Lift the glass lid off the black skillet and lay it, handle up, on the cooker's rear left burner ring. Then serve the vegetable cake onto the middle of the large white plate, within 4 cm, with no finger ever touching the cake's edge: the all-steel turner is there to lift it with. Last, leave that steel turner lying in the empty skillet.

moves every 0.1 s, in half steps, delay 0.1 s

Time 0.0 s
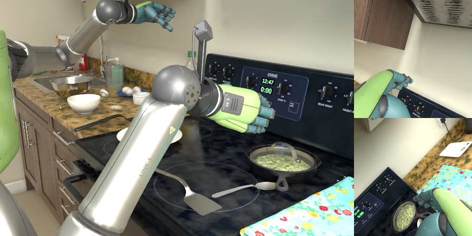C517 R531545424509530595597518485096t515488623i521606624m504606625r487607622l472604602e455592351 L493509559589543515497540408096t515512623i521394624m504394625r487393622l472396602e395544576

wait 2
Li501500500r500511501l500502501
Li502500500m501500500r500542494l502524507
Lm502500500r502564467l506554496
Li502500500r503552448l507562468
Ll504538454
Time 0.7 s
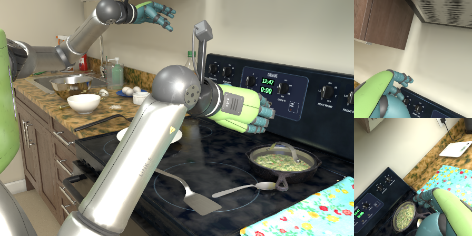C517 R531545424509530595597518485096t515488623i521606624m504606625r487607622l472604602e455592351 L493509559589543515497540408096t515512623i523395624m505394625r488449604l476436606e395544576

Ll501512464
Ll500500483
Lr500499495l501500494
Rm500498500
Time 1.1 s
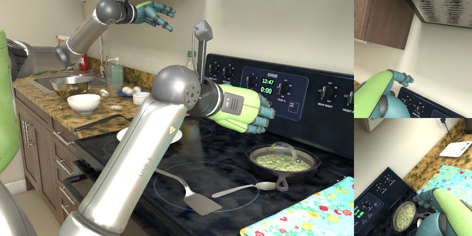C517 R531545424509530595597518485096t515488623i521606624m504606625r487607622l472604602e455592351 L493509559589543515497540408096t515512623i524395624m506394625r490461570l478462562e395544576

Ri498500500m500481499r500489501l500498501 Lr500500498
Ri496500500m500456485r500458494l502476507 Lr500500499
Ri495500500m502444462r502436467l506446496
Rm502458456r503448447l507438468
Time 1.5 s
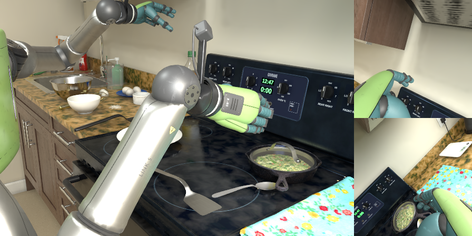C517 R531545424509530595597518485086t515488623i518605624m504573618r487578620l473590608e455592351 L493509559589543515497540408096t515512623i524395624m506394625r490460567l479461560e395544576

Ri498500500m502482468r502476456l504462454
Rm501496486l502488462
Rm500499494l500500484
Rm500500496r500501495l501500494 Li500502500
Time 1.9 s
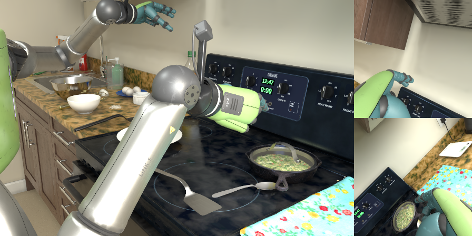C517 R531545424509530595597518485072t515488623i516605624m506544578r490540571l478539563e455592351 L493509559589543515497540408096t515512623i524395624m506394625r490460567l479461560e395544576

Rm500500497r500500498l500500498 L506504497t500494501i500509501m500506500
Rr500500498 L513512490498504502500t500489501i500514501m500512500
Rr500500498 L528522480497506505500t500489501i500514501m500512500
Rr500500498 L541534472497510506500t500487500i500512500m500512500
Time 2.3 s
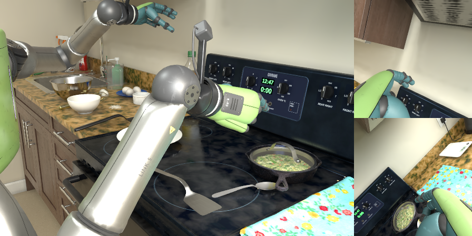C517 R531545424509530595597518485072t515488623i516605624m506544575r490540567l478539560e455592351 L496512557589545513494538408081t515502624i524408626m506404625r490460567l479461560e398546576

L556544464497512508500t500487500i500511500m500512500
L565554457495514511500t500487500i500510500m500512500
R499504504498498498500t500506501i500495501 L570558450493516511500t500494500i500505500m500511500
R493510509496494499500t500511501i500489501 L572560450493518511500t500496500i500503500m500505500e551530475
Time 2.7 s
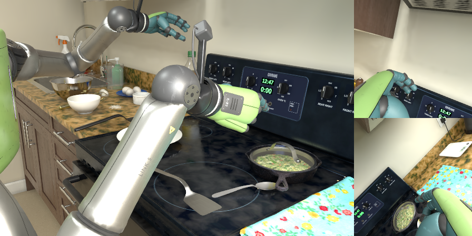C517 R531545424509530595597518485072t515488623i516605624m506544575r490540566l478539560e455592351 L508522549586551503483535408056t515489624i524420626m506417625r490460567l479461560e410553571

R487522520492490497500t500511501i500489501 L572558452495516509500t500497500m500503500e547526475
R482534531487486494500t500513500i500488500 L570558452495516509500t499500500
R477544541485480490500t500513500i500487500 L570560452493516511500t500493499i500505499m500505499r500500498l500500499
R471552550480474489500t500513500i500487500 L572560452493516511500t500498500i500501500m501501500r500500499l500499500
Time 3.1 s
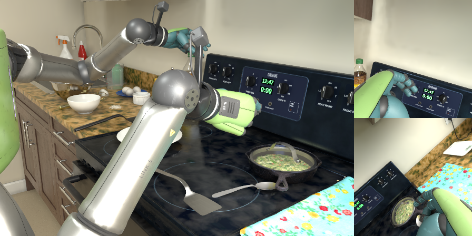C517 R528551430502538593599513492049t515503624i516590625m506544575r490540566l478539560e454593351 L524535537582557490469529409051t515487624i524421626m506421625r490460567l479461560e420559565

R469556553478474489500t500508500i500492500 L572558452493516511500t501494500i500503500m500503500
R469556553476474489500t500512499i500489499m500500498r500501499l501501499 L570560452493518511500t500501500i500498500m500498500l500500501
R469556555476474489500t500501500i500498500m500500499r500501500l501500500 L570560452495518511500e542514466
R467556555478472489500t500502500i500498500 L572560452495516511500e544510464
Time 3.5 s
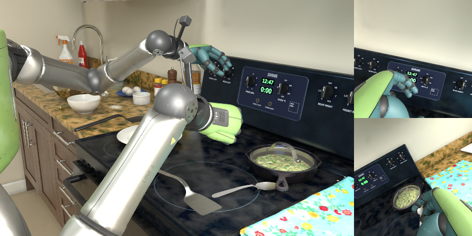C517 R521564441488553584599505510029t515516624i516576625m506544574r490540566l479539559e454594353 L539549526574563477455521413045t515483624i524423625m506423625r490460566l479461560e430564557

R467556555478472489500t500508499i500491499r500500499l500500499 L572556452493516511500
R469556555478474487500t501523496i502477495m500500497r500500497l500500498 L572558452493516511500
R467556555478474487500t500503500i500498500m500500501r500499500l500501500 L572560454495516511500
R467556555478474489500t500493501i499509502r500500501l500500501 L572558454495516509500
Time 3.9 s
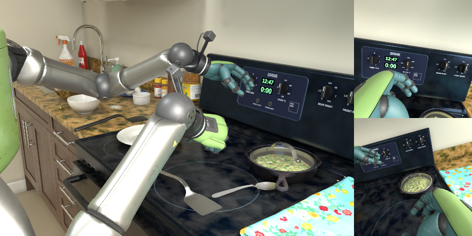C517 R512579454477570568595499533008t516530622i517562623m506544572r490540564l479539558e456594357 L557564514564568465442512420047t515484624i524422625m506422625r490460566l479461560e441566546

R467556555478474489500m500500502 L570556454493516509500
R467556555478474489500i499507501 L572558454493516511500
R469552553478476489500 L568554454495514511500
R474546544481480491500 L559546462497512508500
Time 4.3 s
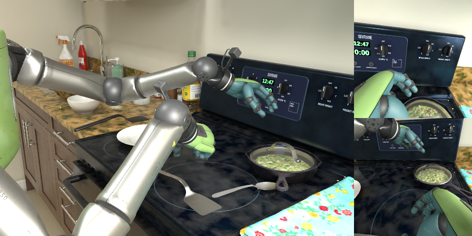C517 R506590464472580552587499549027t515518624i515576626m506544574r490540566l478539559e458593364 L571575504554571455433505426047t515484624i524422625m506422625r490460566l479461560e451566533

R479536535487484492500 L545536472497510505500
R485524522491488495500 L530524482496506503500
R491512511 L515512492498502502500
R497504505498498500500
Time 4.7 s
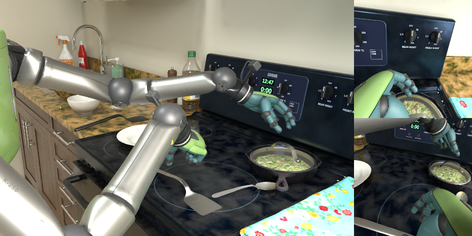C517 R502598471471586541581500558028t515517624i515576626m506544574r490540566l478539559e460593368 L579583498548572450428500431048t515484624i524422625m506422625r490460566l479461560e456564525

L502500502
Le501494504
hold
hold
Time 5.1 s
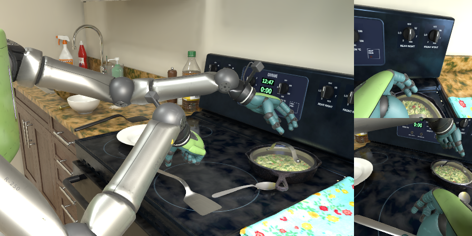C517 R502598471471586541581500558028t515517624i515576626m506544574r490540566l478539559e460593368 L580583498548572450428500431048t515484624i524422625m506422625r490460566l479461560e456563525

hold
Le501490508
Le500474518
Le501464522
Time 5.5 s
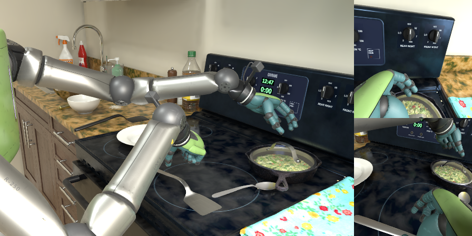C517 R502598471471586541581500558028t515517624i515576626m506544574r490540566l478539559e460593368 L579583498548572450428500431048t515484624i524422625m506422625r490460566l479461560e456560527

Le503460520
Le502458518
Le502458516
L498500502e504458512
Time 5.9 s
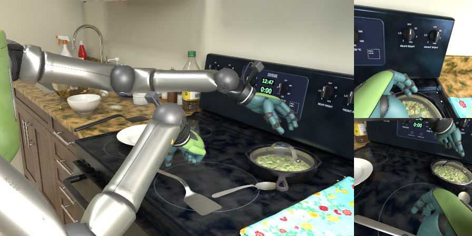C517 R502598471471586541581500558028t515517624i515576626m506544574r490540566l478539559e460593368 L580583498549572450428500430048t515484624i524422625m506422625r490460566l479461560e457551531

Le503458510
L500500500e505458505
Le505456503
L500500502e504456499
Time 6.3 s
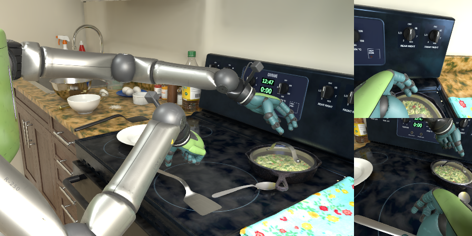C517 R502598471471586541581500558028t515517624i515576626m506544574r490540566l478539559e460593368 L580583498549572450428500430048t515484624i524422625m506422625r490460566l479461560e458542533

Le506456497
Le505456493
L498500500e505458491
Le503474494
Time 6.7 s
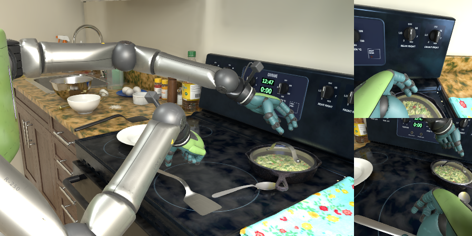C517 R502598471471586541581500558028t515517624i515576626m506544574r490540566l478539559e460593368 L579583498549571450428500430048t515484624i524422625m506422625r490460566l479461560e459533532

L500500500
hold
hold
hold
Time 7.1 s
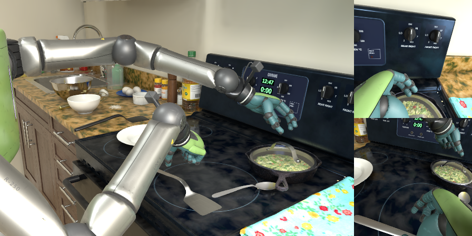C517 R502598471471586541581500558028t515517624i515576626m506544574r490540566l478539559e460593368 L579582498548571450428500431048t515484624i524422625m506422625r490460566l479461560e459532531

R498510498 L497510494
R493520495 L497522490
R491534493 L496536484500498500500
R491544493 L496542484
